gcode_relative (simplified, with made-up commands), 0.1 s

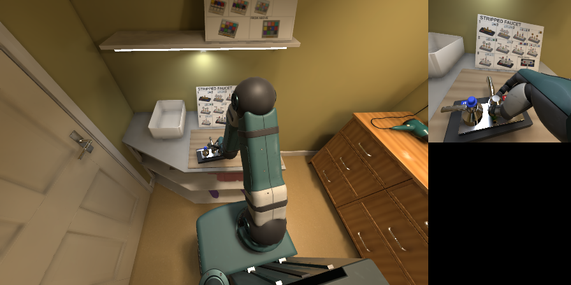R 532 47 106, 28 43 -85, 84 -55 0, 10, tips 15 28 124, 16 64 125, 7 43 65. Base. Head -12 52. Camera 14 157 821, 61 -13 -78, -21 -98 0

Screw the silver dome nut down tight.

G91 G1 X0.0 Y0.0 Z0.0 A0.0 B0.0 C0.0 S10.5
M100 (thumb) -1.4 -12.0 2.5
M100 (index) -0.9 9.4 2.2
M100 (middle) 0.0 -1.1 0.1
